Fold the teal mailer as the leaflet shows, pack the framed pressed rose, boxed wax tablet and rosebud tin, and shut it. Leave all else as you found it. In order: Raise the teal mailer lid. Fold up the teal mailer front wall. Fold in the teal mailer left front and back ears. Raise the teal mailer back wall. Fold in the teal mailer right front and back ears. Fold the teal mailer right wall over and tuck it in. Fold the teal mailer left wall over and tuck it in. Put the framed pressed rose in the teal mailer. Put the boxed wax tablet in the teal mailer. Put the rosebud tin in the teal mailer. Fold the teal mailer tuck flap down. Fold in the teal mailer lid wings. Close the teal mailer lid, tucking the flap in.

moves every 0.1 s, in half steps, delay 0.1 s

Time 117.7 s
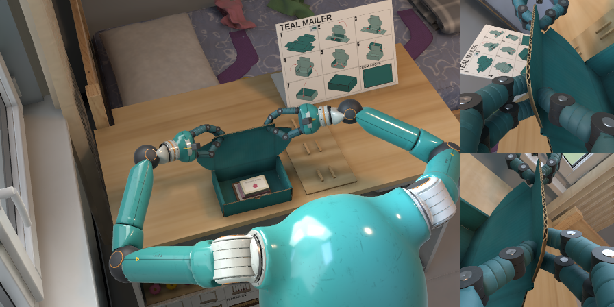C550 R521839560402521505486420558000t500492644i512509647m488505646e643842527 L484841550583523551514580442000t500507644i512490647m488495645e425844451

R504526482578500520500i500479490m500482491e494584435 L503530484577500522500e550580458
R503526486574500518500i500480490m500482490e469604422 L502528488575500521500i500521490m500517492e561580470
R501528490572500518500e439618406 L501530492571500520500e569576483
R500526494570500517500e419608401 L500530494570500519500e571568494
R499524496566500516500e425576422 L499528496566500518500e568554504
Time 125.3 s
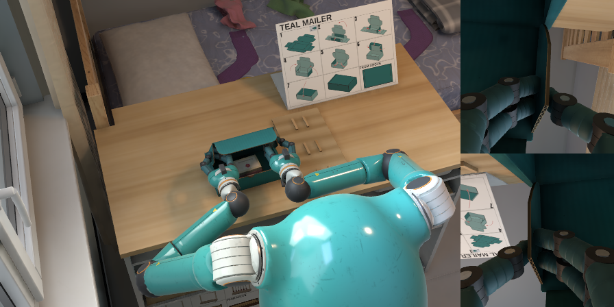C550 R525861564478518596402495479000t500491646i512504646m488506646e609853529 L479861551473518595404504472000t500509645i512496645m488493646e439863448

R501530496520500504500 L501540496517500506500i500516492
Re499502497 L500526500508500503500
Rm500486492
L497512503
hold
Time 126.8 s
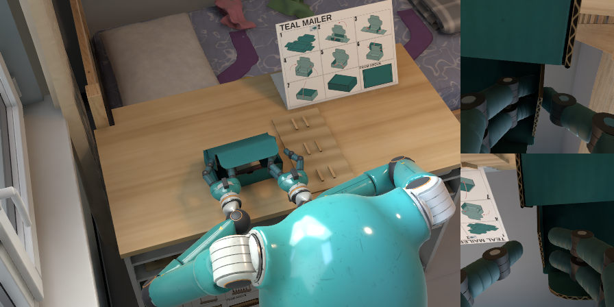C550 R530866555471505596404498471030t500475646i512522646m488522646e616856527 L480867550473502596404504473000t500508644i512495645m488493646e442868441

R580478558458496486500t500483500m500520500e601418525
R548468558449490489500e579402529
R514460545445484494500e558410522
R502460537444478498500e554422510
R499464534445474501500t500499500 Li500518490
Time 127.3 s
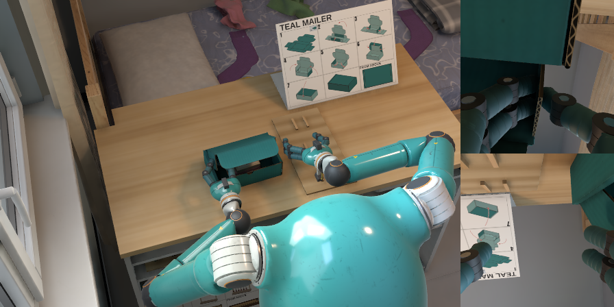C550 R545860566465542584407495464082t500450646i512549646m488549647e639835533 L480867550473502596404504473000t500508644i512495645m488493646e442868441

R496472537447472506500
R490480543449470508500
R480490546450468511500
R461496548451466515500e474498514
R443502550452464518500e440544522
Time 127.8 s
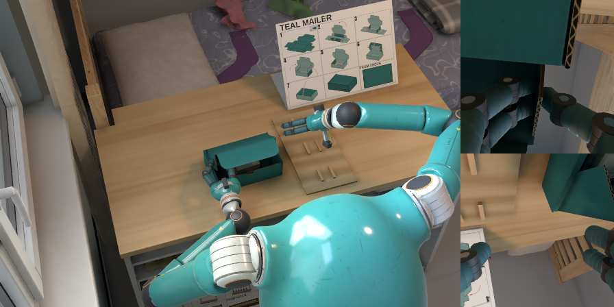C550 R542854576445571545420471448083t500449646i512549646m488549647e648816534 L480867550473502596404504473000t500508644i512495645m488493646e442868441

R432508545453464520500e413554526
R429510535462468519500
R424510531466472518500 Lt500481490i500519489
R426522519475478513500
R432538500487488508500
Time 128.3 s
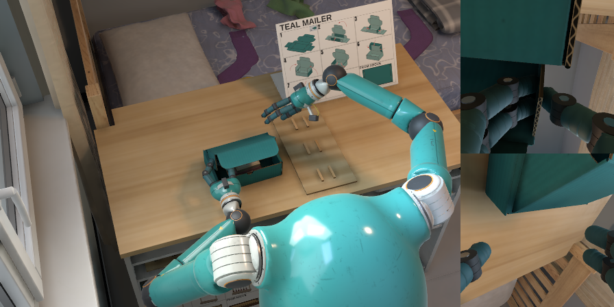C550 R524855586427568497444438445083t500449646i512549646m488549647e625826540 L480867550473502596404504473000t500508644i512495645m488493646e442868441

R444550490
R456554485
R467548487501500498500
R475540487
R484524490
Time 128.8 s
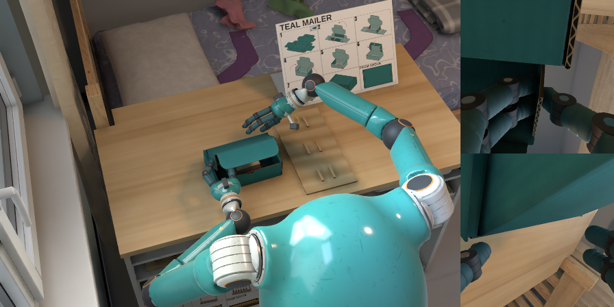C550 R510867584425565489450433446083t500449646i512549646m488549647e610832540 L480867550473502596404504473000t500508644i512495645m488493646e442868441

R494512494500502500500
hold
hold
hold
L498510499496492501500t500489495i500511494m500509496
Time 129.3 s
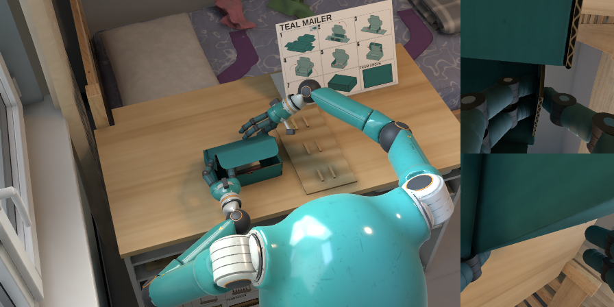C550 R508870582425565489449433446083t500449646i512549646m488549647e609834540 L480867550473502596404504473000t500508644i512495645m488493646e442868441

L502512494496488501500t500499500i500501500m500501500
L504512489496490501500t500501500i500499500m500499500
L506508483t500502500i500497500m500497500
L508504469t500503499i500496499m500496499
L510502457t500506499i500492500m500492500e496502475
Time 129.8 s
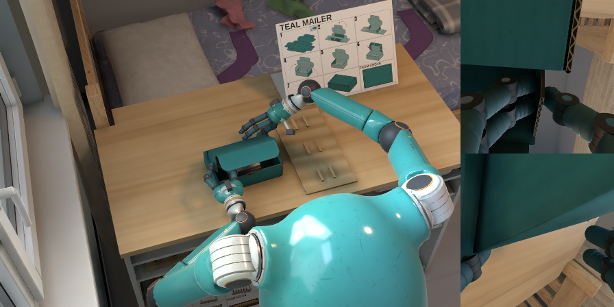C550 R508870582425565489449433446083t500449646i512549646m488549647e609834540 L481868547468503595405504468003t500512645i512492646m488491646e445870441

L491498451492502504500t500507500i500492501
L463494454485506506500t500504500
L435486474472506497500t500502501
L418480498460502489500i500498500m500499500e418412504
L437472513455504483500e426404532
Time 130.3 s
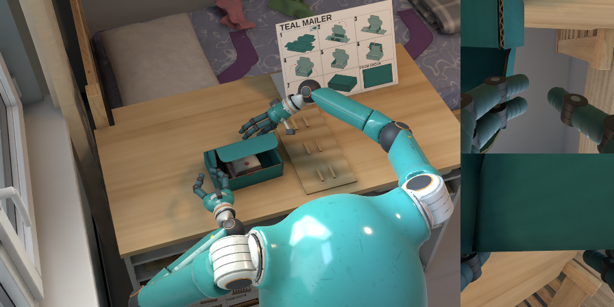C550 R508870582425565489449433446083t500449646i512550646m488549647e609834540 L472866537471518594404499471017t500518645i512484646m488484646e436863432

L463470515452506480500i500499500
R500502500 L483472513450508479500
L487468513451510477500
L488464511449512475500
Ri500499500 L499458510451512475500e485434550
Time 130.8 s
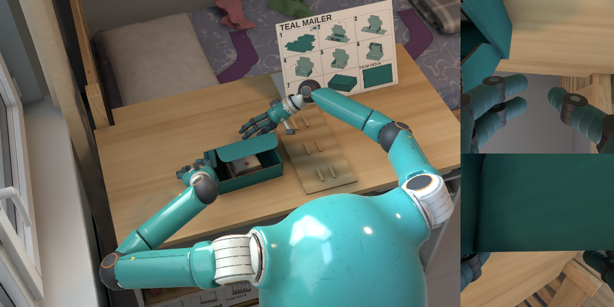C550 R508870582425565489449433446083t500449646i512550646m488549647e609834540 L464859540484561578403505477018t500518646i512483646m488483646e420839443

L527454509459510478500
L561452508465508478500
L596450509470506482500
Ri500499501 L620460513475504485500
L627478517482502490500
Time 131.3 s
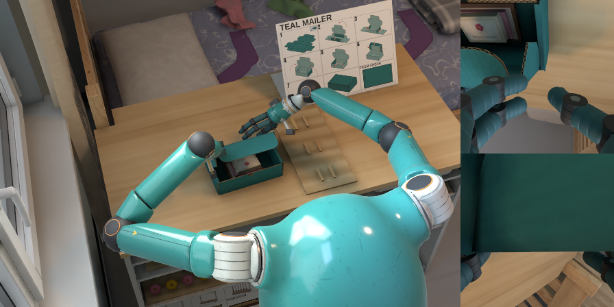C550 R508870582425565489449433446083t500449646i512550646m488549647e609834540 L478847542503584554403515481018t500518646i512483646m488483646e422828463

L624496520489500494500
L629510524492500497500e585496598
L621518524494500498500
Ri500499500 L597524520496500499500
L561530512
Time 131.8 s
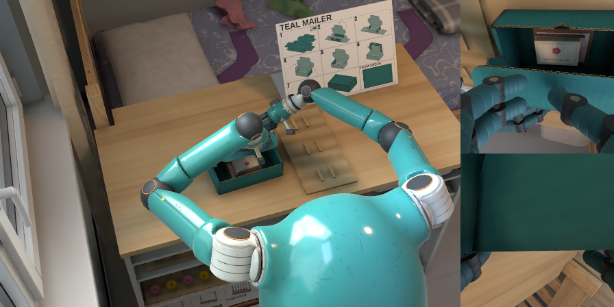C550 R508870582425565489449433446083t500449646i512550647m488549647e609834540 L511848548506589546404517480018t500518646i512483646m488483646e444827491

L528538505
L506542502
L499536504
R500502500 L496528507
R500504500 L496522511
